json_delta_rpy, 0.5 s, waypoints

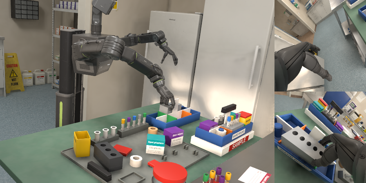R 572 -182 83, 2 6 -100, 91 -42 0, 49, tips 13 5 104, 20 66 105, 6 66 105, -8 36 47, -18 35 42. L 456 359 229, 0 0 -100, -100 0 0, 81, tips 13 10 103, 18 -89 104, 3 -90 105, -11 -90 102, -24 -88 86. Base. Camera 815 -1620 552, -27 93 -27, 95 30 9

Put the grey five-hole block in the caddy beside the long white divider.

{"right": {"position": {"x": -1.5, "y": -0.2, "z": -16.5}, "rotation": {"roll": 0.0, "pitch": 0.0, "yaw": -1.0}, "grip": 0.42, "thumb": {"thumb_x": 1.9, "thumb_y": 21.0, "thumb_z": -2.5}, "index": {"index_x": -0.5, "index_y": -10.0, "index_z": -1.5}, "middle": {"middle_x": -0.5, "middle_y": -10.0, "middle_z": -2.5}, "ring": {"ring_x": -0.1, "ring_y": -0.7, "ring_z": -0.2}, "little": {"little_x": 0.3, "little_y": 0.0, "little_z": -0.1}}, "left": {"position": {"x": 0.1, "y": 0.1, "z": -0.1}}}
